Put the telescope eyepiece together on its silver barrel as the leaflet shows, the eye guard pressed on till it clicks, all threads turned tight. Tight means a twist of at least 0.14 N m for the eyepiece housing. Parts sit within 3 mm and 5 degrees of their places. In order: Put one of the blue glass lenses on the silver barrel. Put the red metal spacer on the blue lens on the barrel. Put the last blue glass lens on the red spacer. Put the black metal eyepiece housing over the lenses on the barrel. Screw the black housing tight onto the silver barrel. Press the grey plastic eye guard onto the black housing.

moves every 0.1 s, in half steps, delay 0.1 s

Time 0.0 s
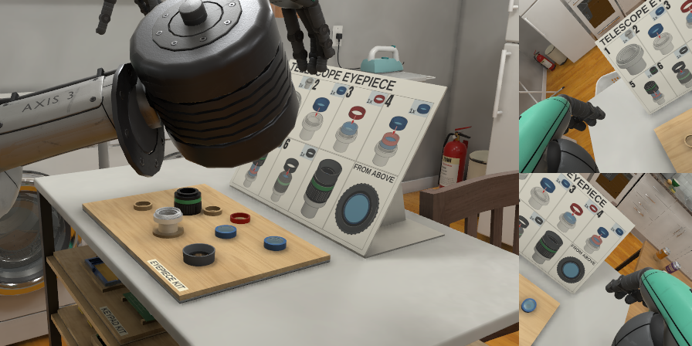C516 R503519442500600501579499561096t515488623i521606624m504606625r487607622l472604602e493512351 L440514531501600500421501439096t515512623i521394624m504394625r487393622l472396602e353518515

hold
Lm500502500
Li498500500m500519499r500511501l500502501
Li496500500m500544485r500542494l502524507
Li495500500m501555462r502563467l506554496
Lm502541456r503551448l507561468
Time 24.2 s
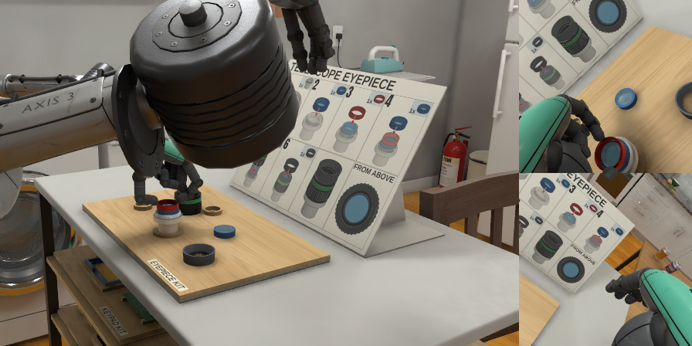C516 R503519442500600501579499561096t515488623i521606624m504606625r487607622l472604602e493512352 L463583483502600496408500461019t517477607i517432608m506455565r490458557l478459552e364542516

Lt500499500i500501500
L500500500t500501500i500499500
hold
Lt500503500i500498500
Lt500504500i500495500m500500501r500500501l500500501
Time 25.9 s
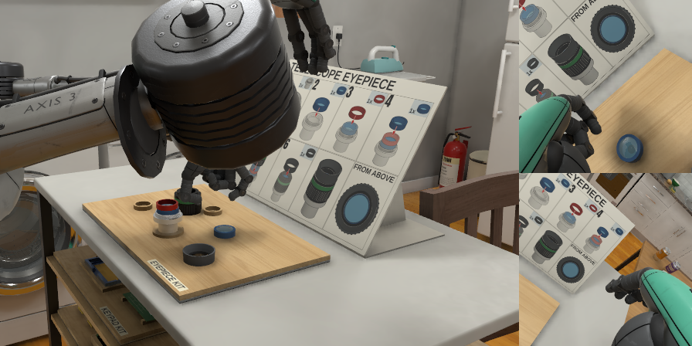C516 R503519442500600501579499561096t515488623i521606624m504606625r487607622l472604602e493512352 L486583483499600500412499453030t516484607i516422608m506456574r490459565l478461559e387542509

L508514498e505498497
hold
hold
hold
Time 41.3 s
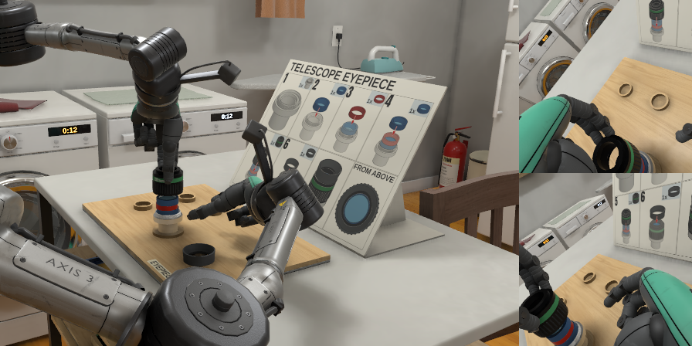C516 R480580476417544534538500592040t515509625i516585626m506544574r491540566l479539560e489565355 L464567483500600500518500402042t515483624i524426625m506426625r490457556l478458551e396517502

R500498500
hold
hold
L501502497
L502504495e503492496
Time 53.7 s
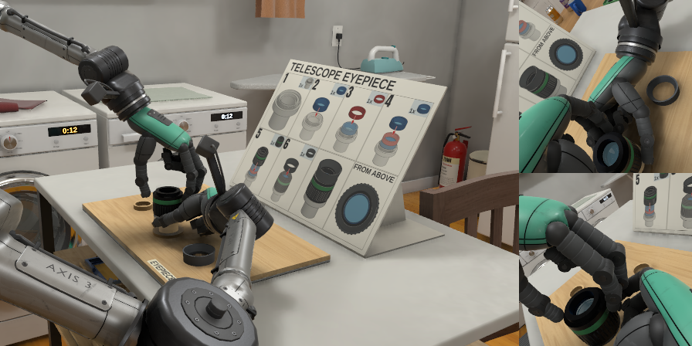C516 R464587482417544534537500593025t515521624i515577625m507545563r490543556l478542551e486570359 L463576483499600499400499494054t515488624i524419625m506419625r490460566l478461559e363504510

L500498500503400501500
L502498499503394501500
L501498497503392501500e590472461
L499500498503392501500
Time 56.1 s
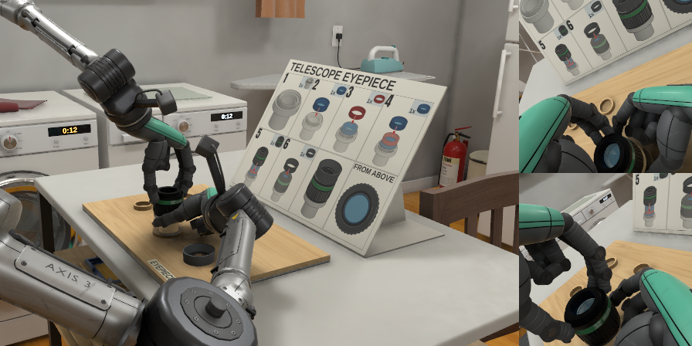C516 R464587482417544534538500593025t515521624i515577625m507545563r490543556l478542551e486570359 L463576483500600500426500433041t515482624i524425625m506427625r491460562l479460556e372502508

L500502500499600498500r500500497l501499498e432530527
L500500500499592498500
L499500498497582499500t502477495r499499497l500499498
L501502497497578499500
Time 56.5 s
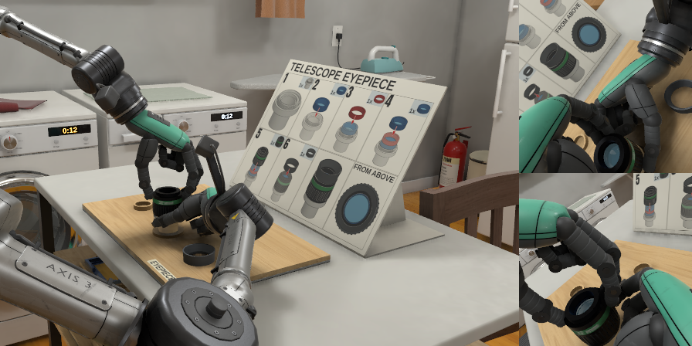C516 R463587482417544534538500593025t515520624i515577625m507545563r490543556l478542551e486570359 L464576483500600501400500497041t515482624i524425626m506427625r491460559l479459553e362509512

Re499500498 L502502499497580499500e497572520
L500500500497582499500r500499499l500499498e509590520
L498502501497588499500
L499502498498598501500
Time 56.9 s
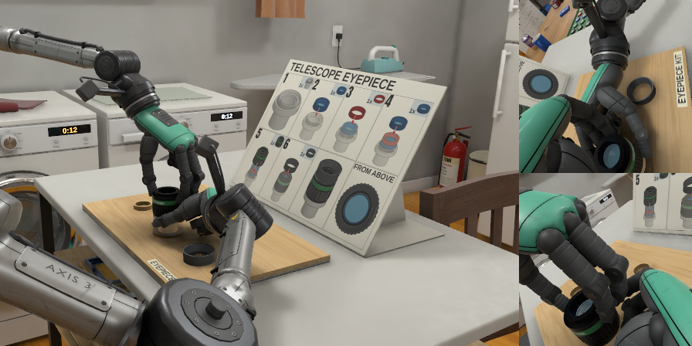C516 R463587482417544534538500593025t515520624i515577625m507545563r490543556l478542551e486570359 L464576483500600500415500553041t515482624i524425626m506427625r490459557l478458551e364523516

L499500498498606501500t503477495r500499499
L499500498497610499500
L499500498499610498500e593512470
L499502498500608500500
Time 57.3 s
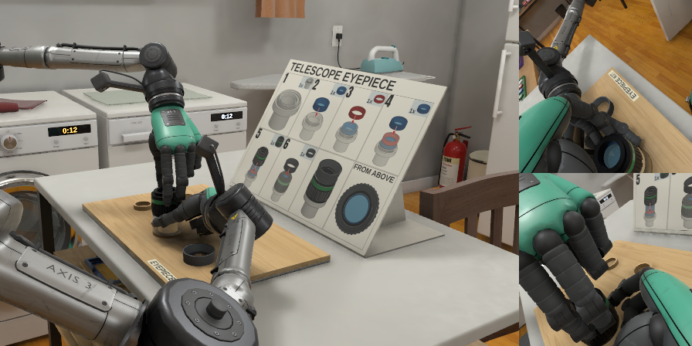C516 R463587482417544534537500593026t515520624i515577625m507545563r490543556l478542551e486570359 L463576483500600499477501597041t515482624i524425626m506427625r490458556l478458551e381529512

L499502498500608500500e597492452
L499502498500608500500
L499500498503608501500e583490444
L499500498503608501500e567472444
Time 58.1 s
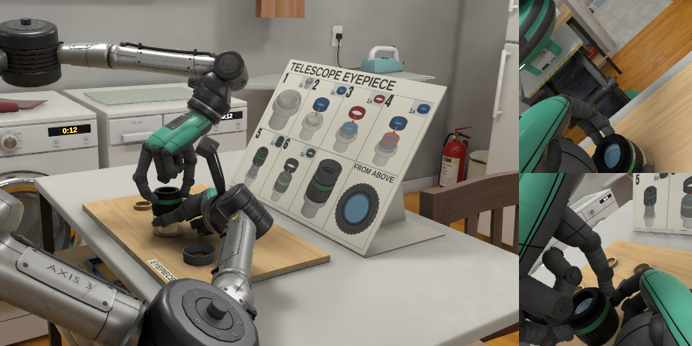C516 R463587482417544534538500593026t516520624i515577625m507545563r490543556l478542551e486570359 L463577482500600499588501548041t516483624i524426626m506427625r490458556l478458550e406524496

hold
Lt501486498i499507499m500506499
Lt500499500i500501500m500501500
Rt499518496 L498500501t500501500i500499500m500499500
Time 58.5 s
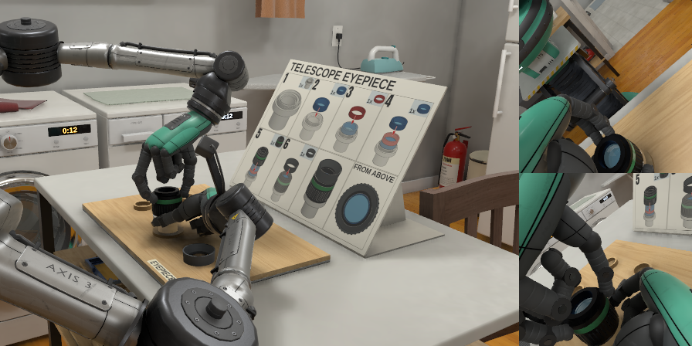C516 R463587482417544534538500593026t516520624i515577625m507545563r490543556l478542551e486570359 L463577482500600499588501547042t516483625i524425626m506427625r490458556l478458550e406524496

Lt500501500i500498500m500498500
Lt500501500i500497500m500498500
L501500502500492500500t500502500i500497500m500497500
L501500502500456500500t500504500i500495500m500494500r500502502l500501501
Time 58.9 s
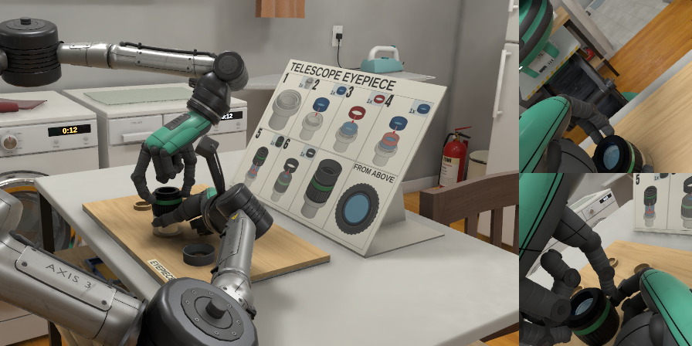C516 R463587482417544534537500593025t515520624i515577625m507545563r490543556l478542551e486570359 L463577482500600499588501548047t515486625i524423626m506425625r490458556l478458550e406524496

L500500500502416499500r500502506l501502505e457502538
L499500503503396501500t500501500l500502504
L499498503500392500500l500501506e422496553
L500498500500392500500t500499500r500500502l500501504
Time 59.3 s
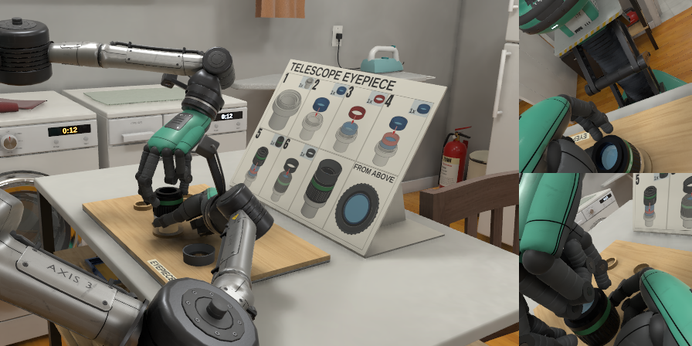C516 R464587482417544534538500593025t515520624i515577625m507545563r490543556l478542551e486570359 L463577483499600501545499589055t515489625i524419626m506419625r490460561l478460555e394524505

L500496500500390500500r500500502l501501504e405486547
L498498501499390498500r500500502l501500502
L498498501499390498500r500500502e400480531
L498498501499392498500r500500502
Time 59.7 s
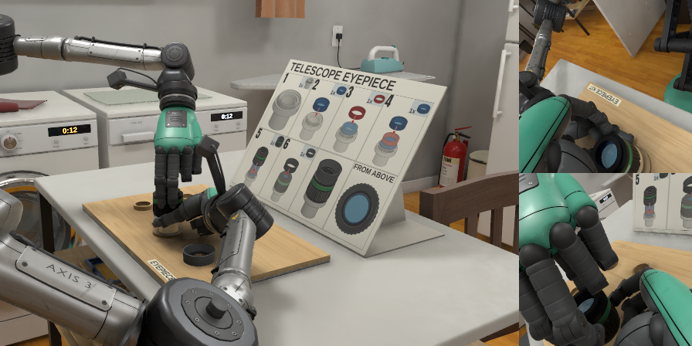C516 R464587482417544534538500593025t515520624i515577625m507545563r490543556l478542551e486570359 L463577483499600501458499591054t515488625i524418626m506419625r490460564l479461559e374521513

L500498500499394498500r500500502e424460508
L500498500499404498500
L499496498501416497500e464432486
L498502497502422499500
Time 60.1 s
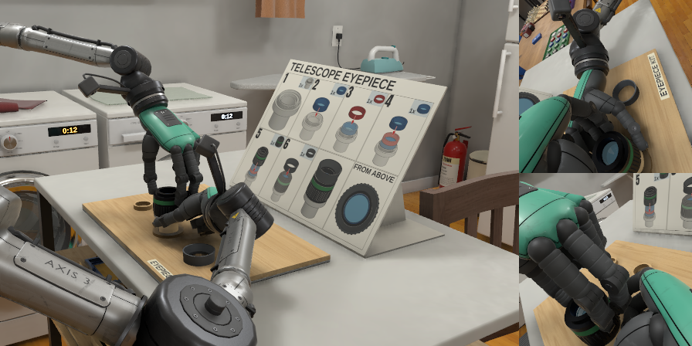C516 R464586482417544534537500593025t514521624i515577625m507545563r490543556l478542551e486569359 L463577483499600499412499548055t515488625i524418626m506419625r490460566l479461559e362511513

L500498500502424499500
L500496500500428500500e505462484
L498498497501424502500e513500499
L499500498503412501500e531522506
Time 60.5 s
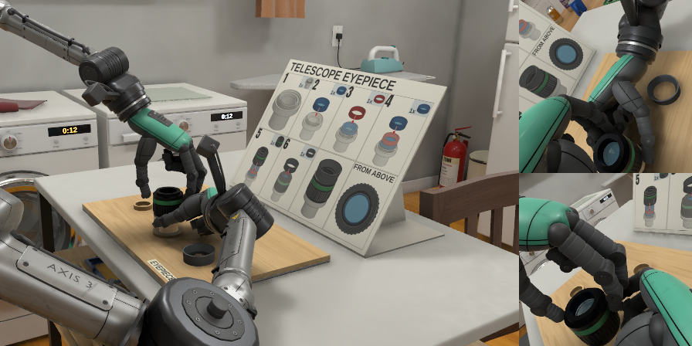C516 R463587482417544534537500593025t514520624i515577625m507545563r490543556l478542551e486569359 L463577483499600499401499487055t515488625i524418626m506419625r490460566l479461559e363503510

L502500499503402501500
L502500499503394501500
L501498497503392501500e589468459
L501498497503392501500
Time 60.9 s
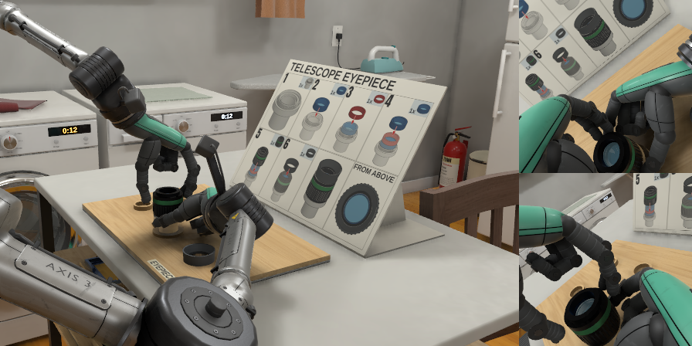C516 R464587482417544534537500593025t515520624i515577625m507545563r490543556l478542551e486570359 L463577483500600499429499429055t515488625i524418626m506419625r490460566l479461559e377501506

L501498497503392501500e595488449
L500500496502390503500
L500498496502400503500e576498448
L500500496499440503500
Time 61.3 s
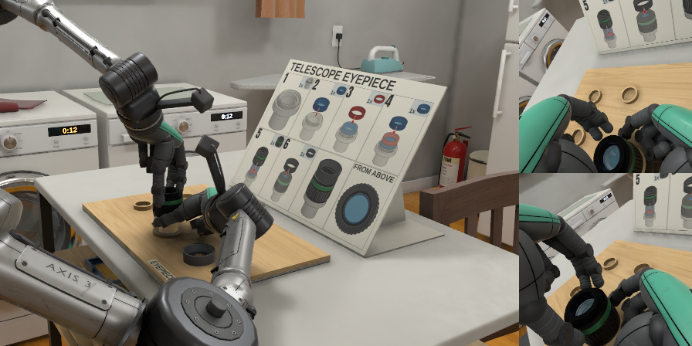C516 R463587482417544534537500593025t515520624i515577625m507545563r490543556l478542551e486570359 L463577483501600500501500400055t515488625i524418626m506419625r490460566l479461559e395500496

L498498497
hold
L497500499501500502500
hold
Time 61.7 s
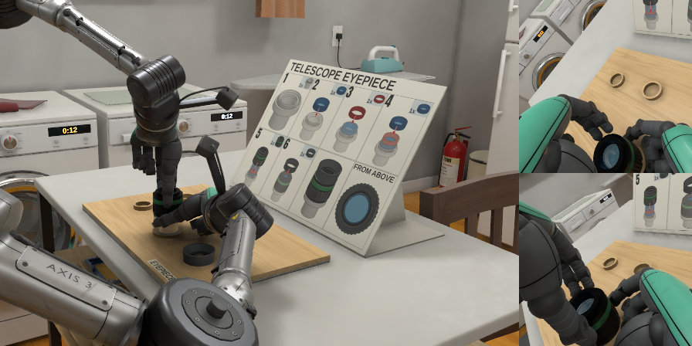C516 R463587482417544534537500593025t515520624i515577625m507545563r490543556l478542551e486570359 L463576482500600500518499402055t515488625i524418626m506419625r490460566l479461559e397500494

Rt502518497
Lt500497500i500503500m500504500
Lt500495500i500505500m500505500
Li500505500m500505500
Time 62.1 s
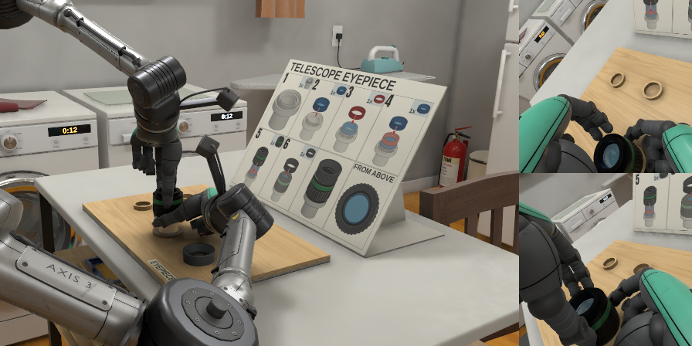C516 R464587482417544534537500593025t515520625i515577625m507545563r490543556l478542551e486570359 L463576482500600500518500402051t515487625i524420626m506421625r490460566l479461559e397500494

Lt500495500i500505500m500505500
Lt500496500i500506500m500505500
Lt500500499i500502500m500501500
L500500500500510500500t500491499i499505499m500504499r500500499l500500499
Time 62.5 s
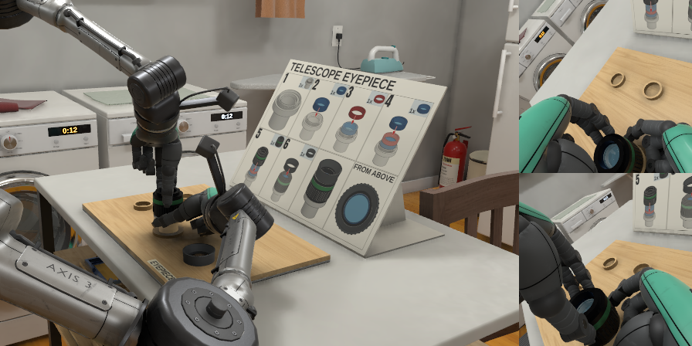C516 R464587482417544534537500593026t515520625i515577625m507545563r490543556l478542551e486570359 L463576482500600500517500401045t515484624i524424626m506425626r490460566l479461559e397500494

L501500502500548500500t501482496i499509498m500507497r500500497l500500497e469490518
L499500503500588500500t501476495i498512497m500511496
L497500504500606500500m500510497r500500497e420492545
L499500503499608498500t502476495i499512498m500511497r500500497l501499498
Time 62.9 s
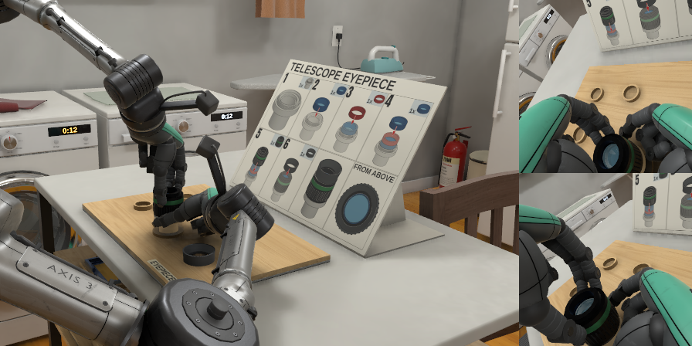C516 R464587482417544534538500593025t516521625i515577625m507545563r490543556l478542551e486570359 L463577483499600501465500406041t515482624i524425625m506427625r490460563l479461557e386498500

L499500503497608499500i499512498l501499498e407516548
L498500501498606501500r500500497l501499498
L500500500500604500500r500500497l500500498
L500500500499600498500e435534527
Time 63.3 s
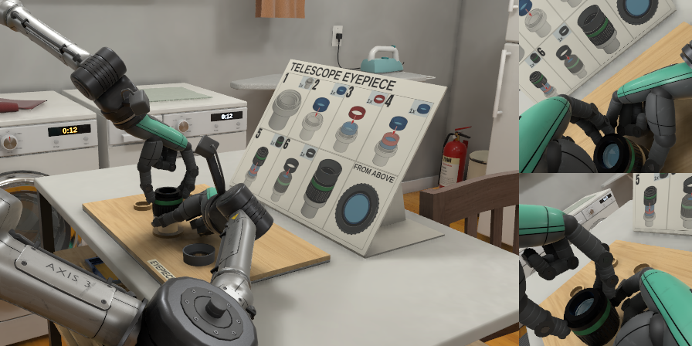C516 R463587482417544534538500593025t516520625i515577625m507545563r490543556l478542551e486570359 L463577483498600501409499458041t516482624i524425625m506427625r491460560l479460554e368503509

L500500500498592497500t501477495r500499498l500500498
L501500502496584497500
L501500502497582499500e482560521
Re501502502 L503500501497582499500r499499499l500499499e499584523
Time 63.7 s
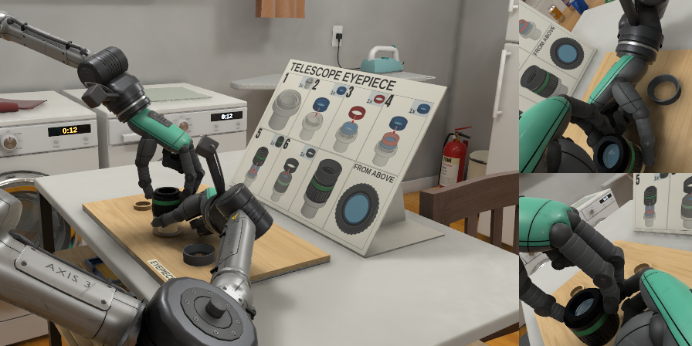C516 R463587482417544534538500593026t516520625i515577625m507545563r490543556l478542551e486570359 L463577483500600502402500522041t516482624i524425625m506427625r491459558l479460552e361512513

L500500500497582499500e511594519
R500498500 L500500500497590499500
Rt500518496 L500500500498600501500r500499499l500499499
L501500497500606500500
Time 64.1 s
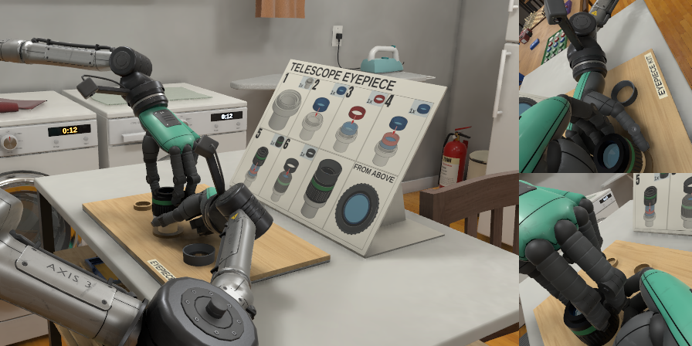C516 R463587482417544534538500593025t516520625i515577625m507545563r490543556l478542551e486570359 L464577483501600501444499583041t516482624i524425625m506427625r490458556l478458551e368527515

L501500497499608498500
L502500499497610499500e592512469
L501500497500610500500
L501498497500608500500e596490450
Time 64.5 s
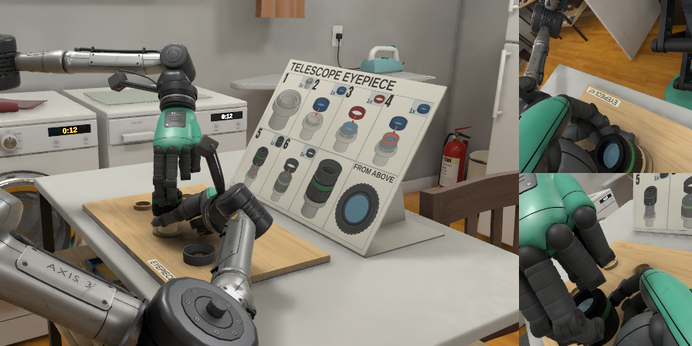C516 R463587482417544534538500593025t516520625i515577625m507545563r490543556l478542551e486570359 L464577483502600499511500599041t516482624i524425625m506427625r490458556l478458551e387530509

L501498497501608502500
L499498498503608501500e580484443
L499500498503608501500e567466444
L500498500503580501500e544458457
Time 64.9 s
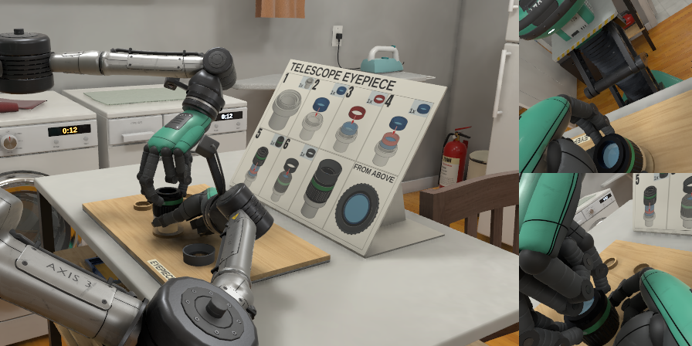C516 R464587482417544534538500593025t516520625i515577625m507545563r490543556l478542551e486569359 L464577482502600498579500562041t516482624i524425625m506427625r490458556l478458551e403526498

L498498501503538501500
hold
hold
Lt500476494r500499500
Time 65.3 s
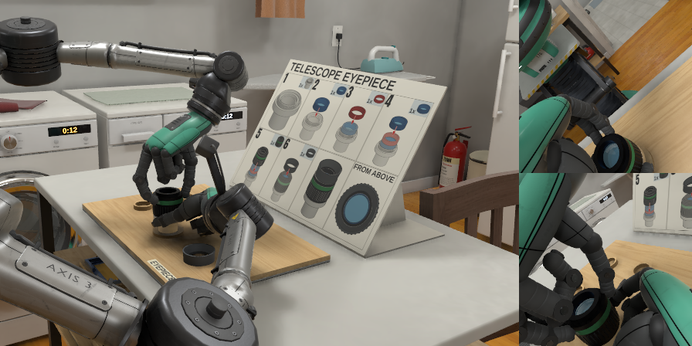C516 R463587482417544534538500593025t516520625i515577625m507545563r490543556l478542551e486570359 L463577482501600498588500548041t516482624i524425625m506427625r490458556l478458551e406523496

hold
Lt500483497i499509499m500508498
L500498500t501495500i500503500m500502500r500501500
L500498500500502500500t501501500i500499500m500499500
Lt501501500i500499500
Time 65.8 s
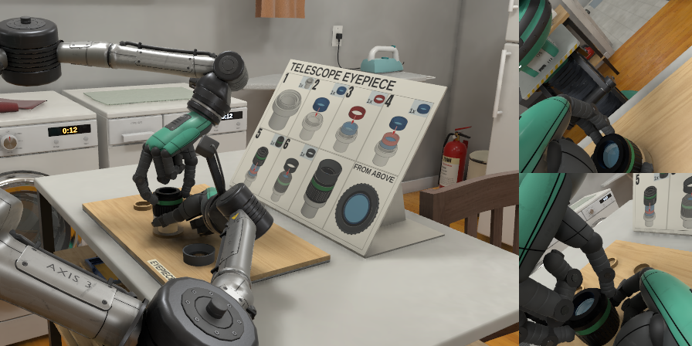C516 R463587482417544534538500593025t516520625i515577625m507545563r490543556l478542551e486570359 L464577482501600499588500548043t515483625i525424626m506426626r490458556l478458551e406523496

L500500500500500500500t500502500i500498500m500498500
Lt500502500i500498500m500498500
L500498500500488500500t500505500i500495500m500494500r500500502l500501501
L498498501500450500500t500503500i499496500r500501504l500502504
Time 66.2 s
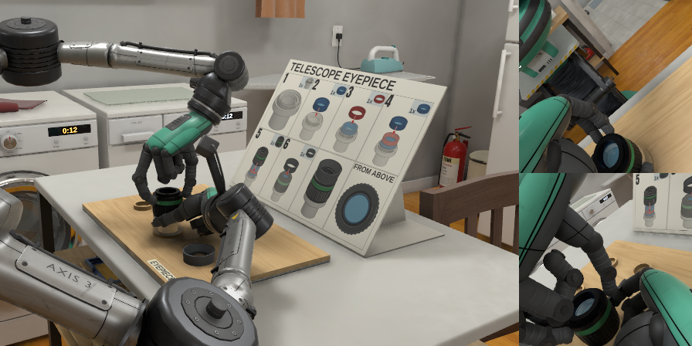C516 R463587482417544534538500593025t515520625i515577625m507545563r490543556l478542551e486570359 L464577482501600499588500548048t516485625i525422626m506423625r490458556l478458551e406524496

L498500501501414502500i499498500m500497500l501503504e457502538
L499500503501396502500r500501506l501501505
L498500501500392500500e420494554
L498498501500390500500r500501504l500500503
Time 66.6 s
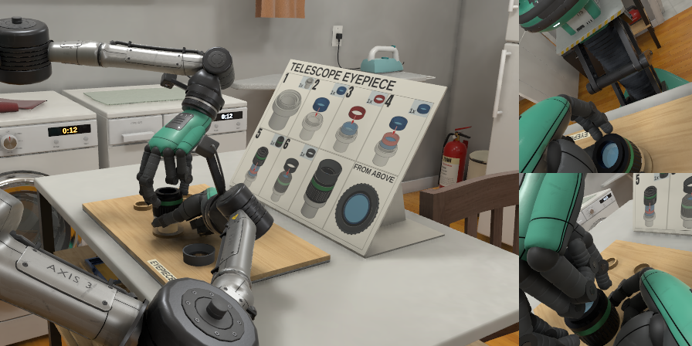C516 R464587482417544534537500593025t515520625i515577625m507545563r490543556l478542551e486570359 L464577483500600500543499590054t515488625i524419626m506419626r490459562l479461556e394524505

L498498501498390501500r500500502e406488546
L498498501498390501500r500500502l500500502
L498498501500392500500
L497498499499392498500l500500501e411468518
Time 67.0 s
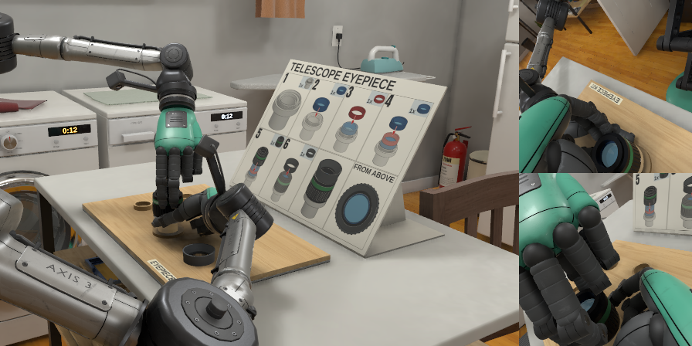C516 R464587482417544534537500593025t515520625i515577625m507545563r490543556l478542551e486570359 L464577483499600501465499594054t515488625i524419626m506419626r490460565l479461559e374521513

L499498498499394498500
L499498498499404498500
L499498498499416498500e466434485
L499498498502424499500
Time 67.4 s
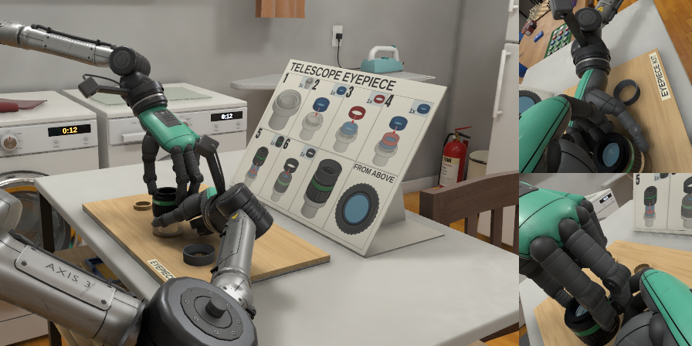C516 R463587482417544534537500593025t515520625i515577625m507545563r490543556l478542551e486570359 L463577483499600499411500546054t515488625i524419626m506419626r490460566l478461559e363510513

L499498498503428501500
L499500498500430500500e507458480
L499500498500426500500e511494496
L500500500503416501500e528518505
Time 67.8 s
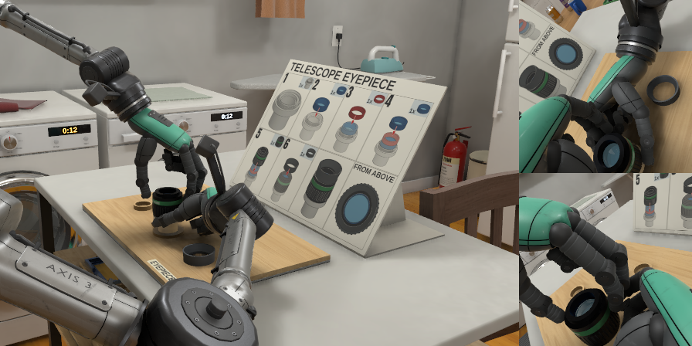C516 R463587482417544534537500593025t515520625i515577625m507545563r490543556l478542551e486570359 L463577483499600499401499487054t515488625i524419626m506419626r490460566l478461559e364501509

L500498500503404501500
L502498499503396501500
L501498497503394501500e588474460
L501500497501392502500
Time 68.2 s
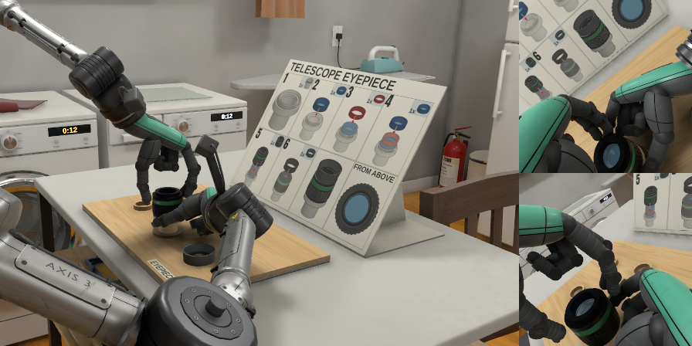C516 R463587482417544534537500593025t515520625i515577625m507545563r490543556l478542551e486570359 L463577483500600499428500431054t515488625i524419626m506419626r490460566l478461559e377499505

L501500497501390502500e594486447
L500500496502390503500
L500498496502400503500
L498500497502436503500
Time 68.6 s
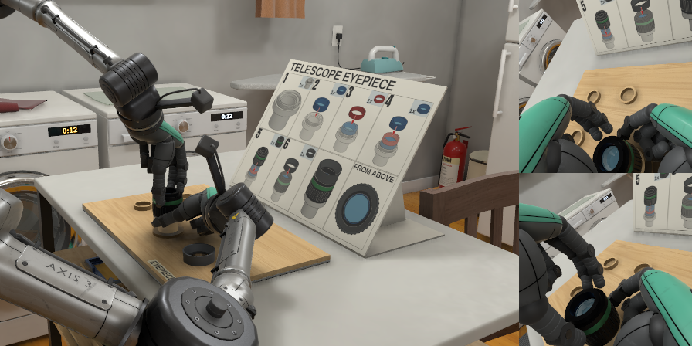C516 R463587482417544534537500593025t515520625i515577625m507545563r490543556l478542551e486570359 L464576483501600500499500400054t515488625i524419626m506419626r490460566l478461559e395499495

hold
L499500498498496501500
hold
Lt500497500i500503500m500503500
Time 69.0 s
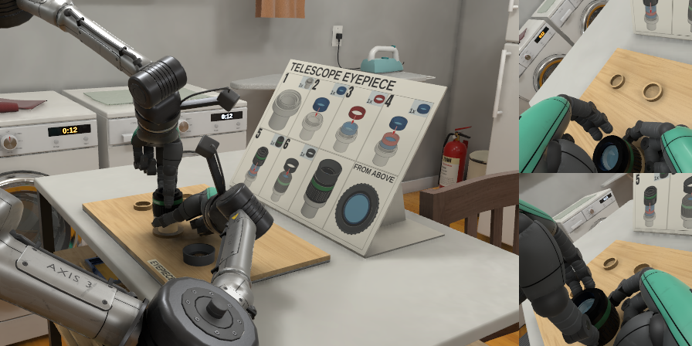C516 R463587482417544534537500593025t515520625i515577625m507545563r490543556l478542551e486570359 L464577482500600500518500402054t515488625i524419626m506419626r490460566l478461559e397500494

L497500499t500495500i500505500m500505500
Lm500505500
Lt499495500i500506500m500505500
Lt499501500i500506500m500505500
